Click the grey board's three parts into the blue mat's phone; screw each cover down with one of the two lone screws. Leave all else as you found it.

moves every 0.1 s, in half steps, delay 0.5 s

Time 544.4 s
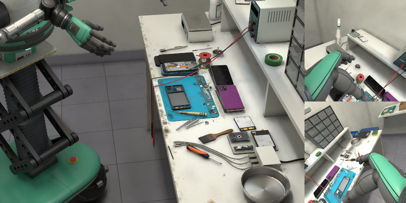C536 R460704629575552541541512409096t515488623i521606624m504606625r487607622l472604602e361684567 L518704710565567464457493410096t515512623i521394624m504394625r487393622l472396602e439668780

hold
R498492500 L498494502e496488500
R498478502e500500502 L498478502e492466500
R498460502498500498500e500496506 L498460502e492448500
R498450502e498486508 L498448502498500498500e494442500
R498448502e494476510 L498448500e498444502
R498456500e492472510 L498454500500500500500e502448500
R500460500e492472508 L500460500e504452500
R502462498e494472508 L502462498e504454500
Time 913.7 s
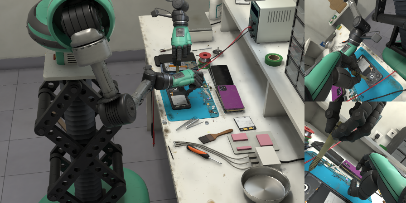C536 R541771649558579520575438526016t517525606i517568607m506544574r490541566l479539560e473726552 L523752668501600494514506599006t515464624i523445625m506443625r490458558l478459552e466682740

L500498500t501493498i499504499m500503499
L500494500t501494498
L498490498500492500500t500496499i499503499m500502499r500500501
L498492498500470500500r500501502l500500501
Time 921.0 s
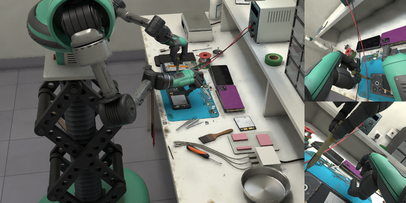C536 R541771649558579520575438526016t517525606i517568607m506544574r490541566l479539560e473726552 L524752667499600509423505437006t516464624i524444625m507442625r490458561l479460555e457716718

hold
L494498500494500498500
L490498500490500496500e485492517
L492500500492500496500
hold
L500500500
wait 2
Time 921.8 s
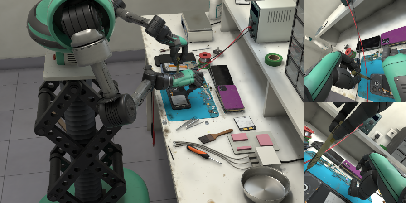C536 R541771649558579520575438526016t517525606i517568607m506544574r490541566l479539560e473726552 L524751667500600506423504437006t516464624i524444625m507442625r490458561l479460555e456715719

L502498500
L502498502
hold
L500500500
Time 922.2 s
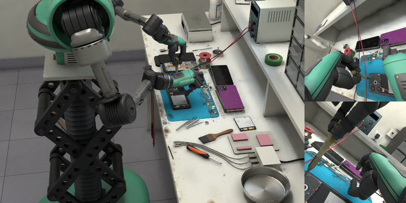C536 R541771649558579520575438526016t517525606i517568607m506544574r490541566l479539560e473726552 L523752667501600504423504437006t516464624i524444625m507442625r490458561l479460555e455715720

hold
hold
Lt500495499m500502500
hold
hold
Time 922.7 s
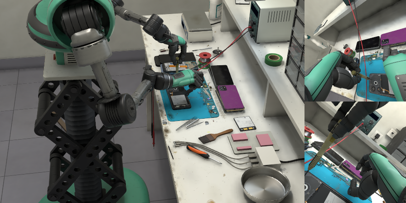C536 R541771649558579520575438526016t517525606i517568607m506544574r490541566l479539560e473726552 L523751667501600504423504437006t516464624i524444625m507442625r490458561l479460555e455715720

hold
L500500500
hold
hold
hold
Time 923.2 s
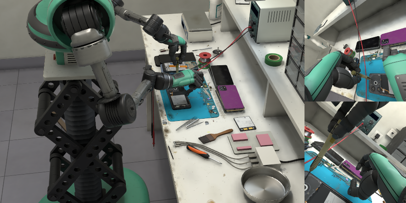C536 R541771649558579520575438526016t517525606i517568607m506544574r490541566l479539560e473726552 L523751667501600504423504437006t515464624i524444625m507442626r490458561l479460555e455715720

L500502500
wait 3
L498496500
L498494500502500500500
L498496498506500500500
L500498494510500502500
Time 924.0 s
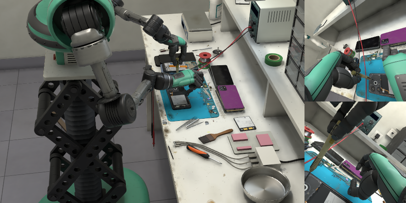C536 R541771649558579520575438526016t517525606i517568607m506544574r490541566l479539560e473726552 L523752667501600504423504437006t515464625i524444625m507442626r490458561l479460555e455715720

hold
L500500498
hold
hold
hold
